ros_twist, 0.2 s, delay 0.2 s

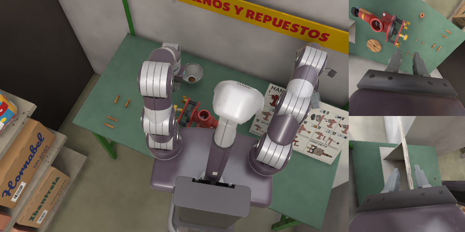R 389 -413 244, -55 -44 -71, -83 23 50, 41. L 301 203 390, -1 2 -100, -2 100 2, 34. Base. Camera -315 41 1515, 39 11 -91, 17 -98 -4

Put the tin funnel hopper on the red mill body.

right_twist: {linear: {x: -0.005, y: -0.003, z: -0.010}, angular: {x: 0.00, y: 0.00, z: 0.00}}
right_gripper: {position: 0.041}
left_twist: {linear: {x: 0.000, y: 0.000, z: 0.000}, angular: {x: 0.00, y: 0.00, z: 0.00}}
left_gripper: {position: 0.034}
cmd_vel: {linear: {x: 0.000, y: 0.000}, angular: {z: 0.00}}
